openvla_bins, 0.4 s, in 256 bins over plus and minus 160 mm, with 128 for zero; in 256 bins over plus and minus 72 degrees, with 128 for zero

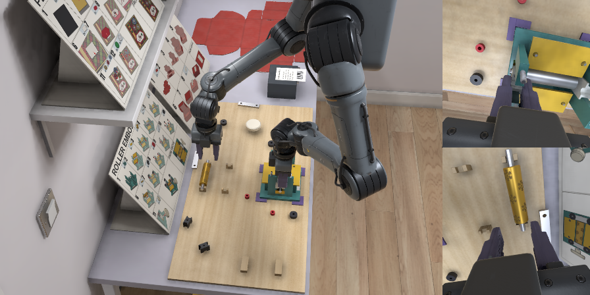R -43 24 1977, 4 70 71, -99 -7 12, 42. L 195 106 1876, 4 70 71, 13 -71 70, 16. Base. Camera 1498, -3 -71 -71

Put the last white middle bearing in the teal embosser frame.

128 128 128 128 128 128 114 128 134 134 128 128 128 1 128 128 128
